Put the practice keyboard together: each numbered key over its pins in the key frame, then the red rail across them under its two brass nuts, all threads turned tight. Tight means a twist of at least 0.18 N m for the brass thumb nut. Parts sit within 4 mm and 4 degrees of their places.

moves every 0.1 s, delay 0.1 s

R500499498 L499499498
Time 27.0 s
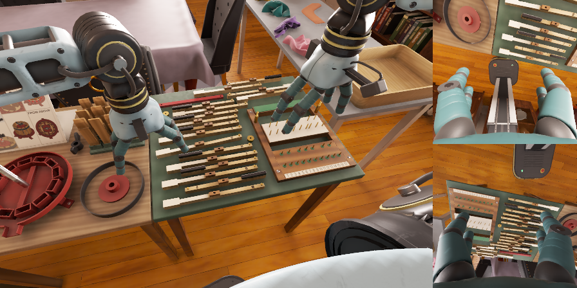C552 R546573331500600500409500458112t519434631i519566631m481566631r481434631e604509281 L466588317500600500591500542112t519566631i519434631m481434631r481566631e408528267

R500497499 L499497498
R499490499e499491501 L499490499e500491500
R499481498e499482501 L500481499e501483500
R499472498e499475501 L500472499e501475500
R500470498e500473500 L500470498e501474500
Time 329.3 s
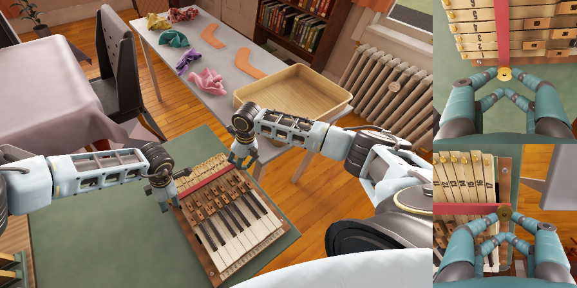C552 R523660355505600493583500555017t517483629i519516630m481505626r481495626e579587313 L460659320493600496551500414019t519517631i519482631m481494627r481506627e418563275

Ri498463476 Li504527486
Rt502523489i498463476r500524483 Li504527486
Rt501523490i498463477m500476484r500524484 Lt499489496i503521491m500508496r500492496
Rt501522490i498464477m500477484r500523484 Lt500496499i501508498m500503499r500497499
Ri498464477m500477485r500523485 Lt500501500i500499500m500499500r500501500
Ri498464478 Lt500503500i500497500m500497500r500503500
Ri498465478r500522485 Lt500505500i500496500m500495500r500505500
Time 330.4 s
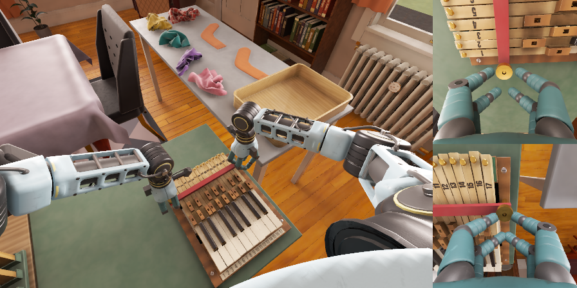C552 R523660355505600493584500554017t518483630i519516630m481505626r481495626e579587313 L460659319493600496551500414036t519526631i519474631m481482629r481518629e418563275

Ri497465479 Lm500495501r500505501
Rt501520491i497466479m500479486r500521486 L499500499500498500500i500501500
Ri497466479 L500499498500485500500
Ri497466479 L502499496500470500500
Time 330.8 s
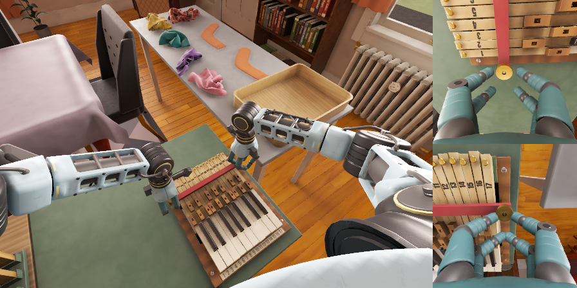C552 R523660355505600493584500555017t518483630i519516630m481505627r481495627e579587313 L460659319493600495555500416034t519525631i519475631m481476631r481524631e418564275

Ri497466479 L503500495500459500500
Ri497466479 L504501495500458500500
Ri497466479 L502501496501470500500
Ri497466479 L500500498501484500500
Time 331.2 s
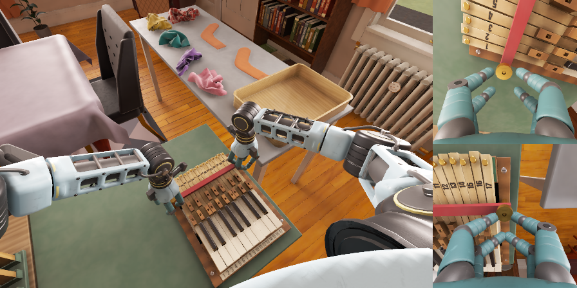C552 R523660355505600493584500554017t517483630i519516630m481505627r481495627e579587313 L461660318496600493586500449034t519525631i519475631m481476631r481524631e418564275

Ri496466479 L499500499
Ri496466479
Ri496466479
Ri496465479
Rt502520492i496465479
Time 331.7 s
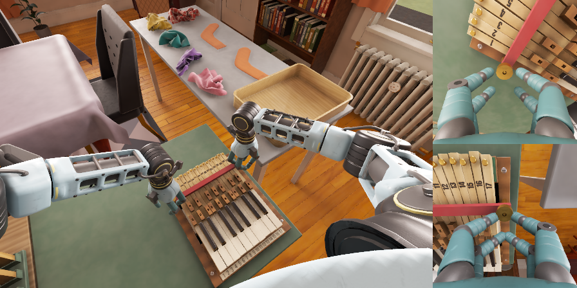C552 R523660355505600493584500555017t518483630i519516630m481505627r481495627e579587313 L461660318496600493588500453034t519525631i519475631m481476631r481524631e418564275

Ri496465479
Ri496465479
Ri496466479m500479487r500521487
Ri496466479 L498501500
Ri496466479m500480487
Rt501519492i496466479r500520487
Ri496466479
Ri496467480m500480488
Ri496467480
Ri495467480 L499499500
Rt502519492i495467479
Ri495467479 L499498500t500489500i500511500m500510500r500490500
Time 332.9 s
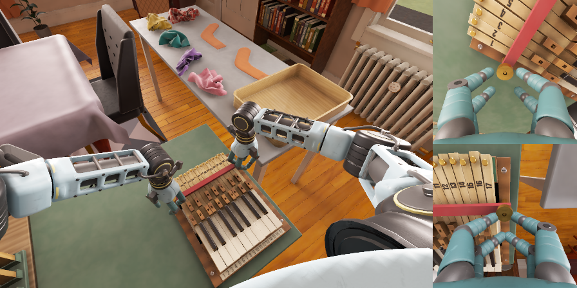C552 R523660355505600493584500554017t518483630i519516630m481505627r481495627e579587313 L461660318496600493588500453034t519525631i519475631m481476631r481524631e418565275

Ri495467479 Lt500494498i500511497m500509498r500491498
Ri495466479 Lt500497500i500504500m500503500r500497500
Ri495466479 Lm500504501r500496501
Ri495466479 Lt500501500r500498501
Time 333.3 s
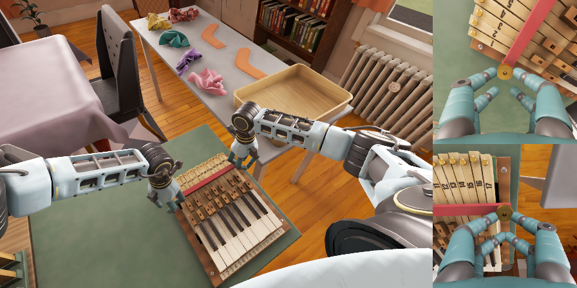C552 R523660355505600493584500555017t518483630i519516630m481505627r481495627e579587313 L461660318496600493588500453024t519521631i519480631m481482630r481518630e418564275

Ri495466479 Lt500501500m500503501
Ri495466479 Lt500493498i500512496m500509496r500490496
Ri495466479 Lt500482493i500528487m500524487r500476487
Ri495466479 Lt500473487i500539476m500535477r500465477
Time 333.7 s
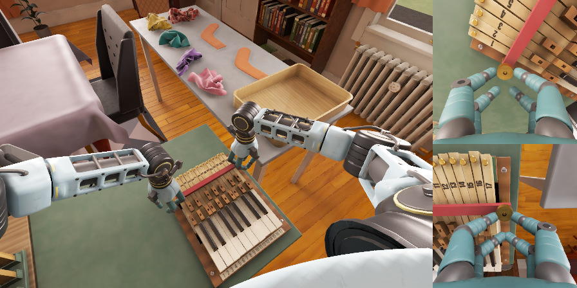C552 R523660355505600493584500555017t518483630i519516630m481505627r481495627e579587313 L461659318496600493588500453022t519520630i519481631m481487630r481512630e418564275

Ri495466479 Li500539475
Ri495466479 L499500500500506500500t499474487i500539475m500526482r500474482
Ri495466479 L497500501500518500500r500475483
Ri495466479 L496500502500528500500e503496502
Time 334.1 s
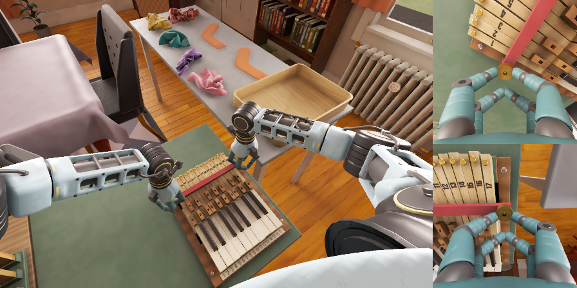C552 R523660355505600493584500555017t518483630i519516630m481505627r481495627e579587313 L461660318496600493585500448020t519518629i519482631m481495626r481505626e418564275

Ri495466479 L495500503500534500500
Ri495466479 L494500502499535500500
Ri495466479m500480487 L493499501499536500500
Ri495466479 L493499501500536500500
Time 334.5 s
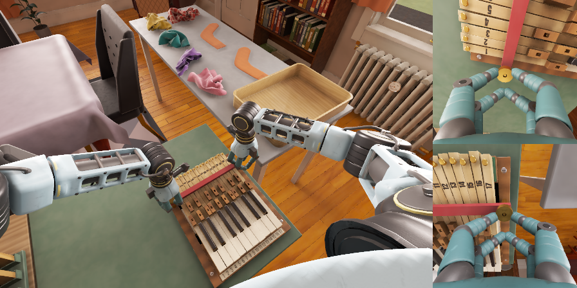C552 R523660355504600493584500555017t518483630i519516630m481505627r481495627e578587313 L460660320494600495562500422018t519517629i519483630m481495626r481505626e418563275

Ri494466479 L494500502500536500500
Ri494466478 L496500503500529500500
Ri494466478 L497500501500519500500
Ri494466479 L498500500
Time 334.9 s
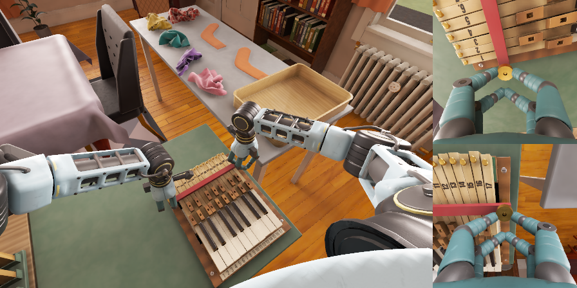C552 R523660355505600493584500555017t518483630i519516630m481505627r481495627e579587313 L459659321492600498529500404019t519518629i519483631m481495626r481505626e419563276

Ri494466479
Ri494466479
Ri494466479
Ri494466478 L495500499500505500500
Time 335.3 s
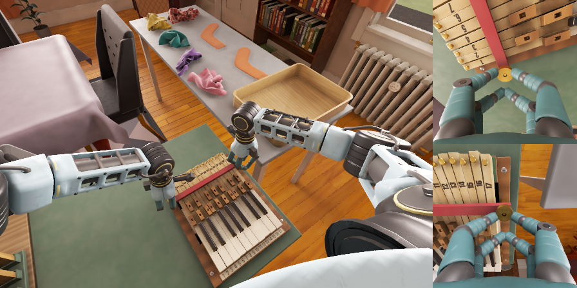C552 R523660355504600493584500555017t518483630i519516630m481505627r481495627e578587313 L460659321492600499524500403017t519517629i519483630m481495626r481505626e418563276

Ri494466478 L495500501499513500500
Ri494466478 L494500502499521500500t500476489i500539475
Ri494466478 L494500503500526500500
Ri494466478 L494500502500523500500
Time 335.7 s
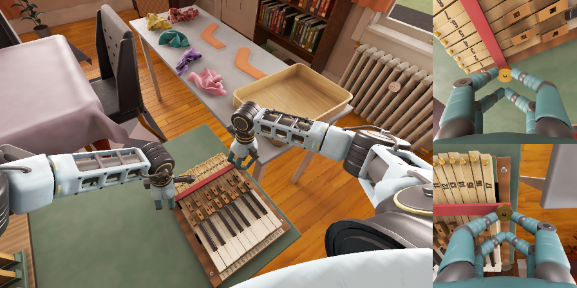C552 R522660355504600493584500555017t518483630i519516630m481505627r481495627e578587313 L460659322492600499508500400016t519516629i519484630m481495626r481505626e418563276

Ri494466478
Ri494466478 Lt498477489i500537476m500524483
Ri494466478 L493500500t498478490i500536477m500524484r500476484
Ri494466478
